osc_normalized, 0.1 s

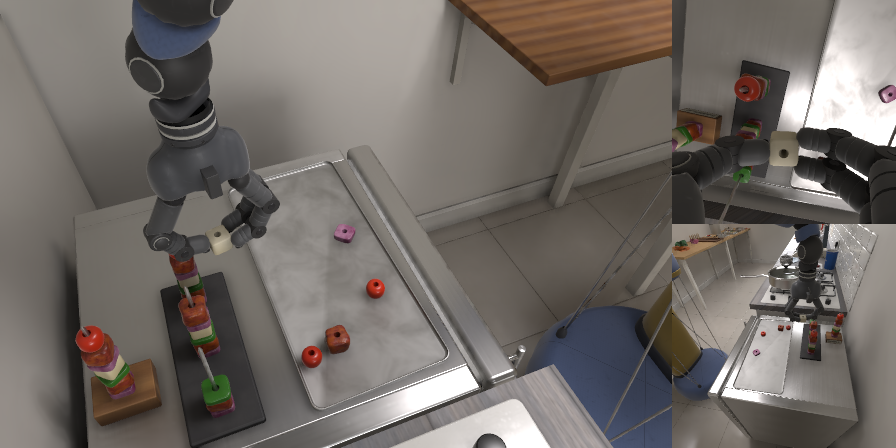R 980 -110 1024, 0 0 -100, -98 -22 0, 22, tips 0 -24 158, 15 21 160, -15 21 160. Camera 971 361 1548, -20 -64 -74, -95 31 -1

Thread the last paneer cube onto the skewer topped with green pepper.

[0.038, 0.127, 0.050, 0.000, 0.006, -0.051, 0.90, 0.000, 0.000, 0.000, 0.000, 0.000, 0.000, 0.000, 0.000, 0.000]
